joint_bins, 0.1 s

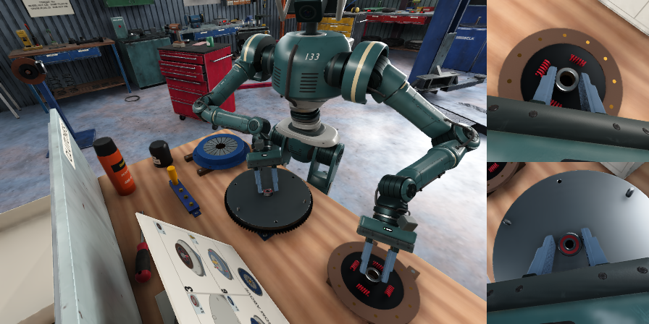R joints 58 17 -85 110 -152 63 49, 418 111 84, 46 53 -71, 75 -66 -1, 41. L joints -16 60 3 113 -151 51 41, 461 455 51, 70 16 -70, 22 -98 -1, 34. Torso joints 480. Base. Camera 843 418 593, -57 -55 -60, -66 75 -5

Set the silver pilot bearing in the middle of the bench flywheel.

128 128 128 129 129 129 128 95 128 128 128 128 128 128 128 0 128 128 128 128
